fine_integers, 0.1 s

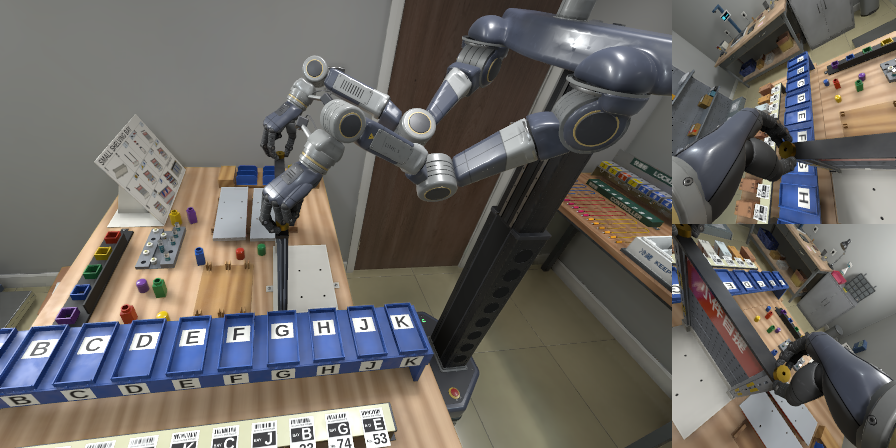R 644 -127 1189, 0 0 -100, 90 43 0, 19, tips 15 30 124, 24 64 125, 6 65 125, -10 41 57, -21 41 52. L 644 192 1190, -1 -1 -100, -90 -43 1, 20, tips 15 -29 125, 24 -64 126, 6 -64 125, -10 -41 57, -22 -41 52. Base. Camera 657 729 1610, -18 -77 -61, -98 15 10
64373,-12701,118912,-16755,-26534,-6,1947,1459,2995,12385,2401,6355,12518,620,6528,12489,-1012,4072,5705,-2147,4113,5172,64446,19198,119009,26466,-16788,-30,2027,1546,-2867,12457,2413,-6410,12567,627,-6378,12497,-976,-4123,5669,-2152,-4082,5154,0,0,0

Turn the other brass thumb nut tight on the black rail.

64424,-12688,118950,-22230,-22211,137,437,1761,4543,11886,2216,5486,12267,610,5717,12177,-1037,4222,5636,-2143,4210,5081,64497,19242,118990,22142,-22241,-89,531,1547,-3817,12157,2319,-5802,12363,626,-6018,12302,-1026,-4270,5573,-2150,-4171,5066,-5,2,1
